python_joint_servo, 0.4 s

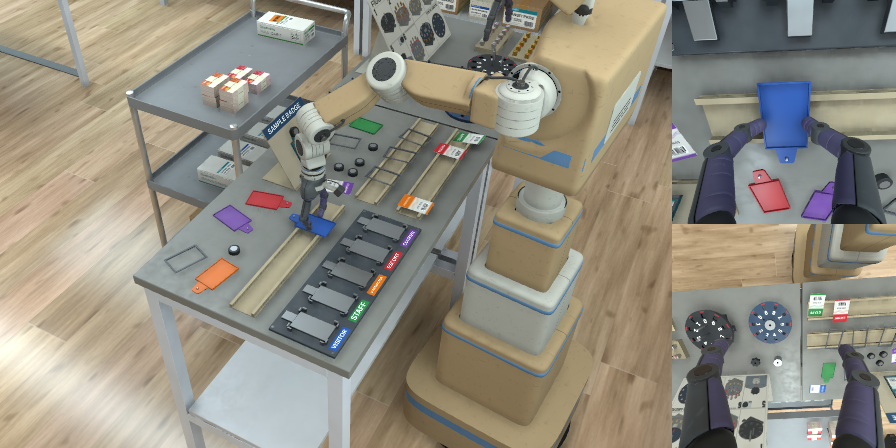R joints 145 45 -128 121 -76 33 67, 325 -329 322, 0 1 -100, 0 100 1, 126, tips 0 -74 146, 0 74 147. L joints 88 -5 129 61 53 16 125, 462 378 33, 0 0 -100, -11 99 0, 40, tips 0 29 146, 0 -29 147. Torso joints 616. Base. Camera -354 1448 1204, 43 -61 -66, -82 -57 0
right.servo_j([2.535, 0.793, -2.225, 2.104, -1.327, 0.584, 1.167])
right.gripper.move(0.126)
right.move_thumb(0.000, -0.074, 0.146)
right.move_index(0.000, 0.074, 0.147)
left.servo_j([1.543, -0.088, 2.258, 1.059, 0.934, 0.285, 2.175])
left.gripper.move(0.040)
left.move_thumb(0.000, 0.029, 0.146)
left.move_index(0.000, -0.029, 0.147)
torso.move(0.616)
base.move(0.000, 0.000, 0.000)

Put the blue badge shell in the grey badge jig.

left.servo_j([1.592, -0.113, 2.237, 1.122, 0.961, 0.285, 2.159])
left.gripper.move(0.026)
left.move_thumb(0.000, 0.013, 0.141)
left.move_index(0.000, -0.005, 0.139)
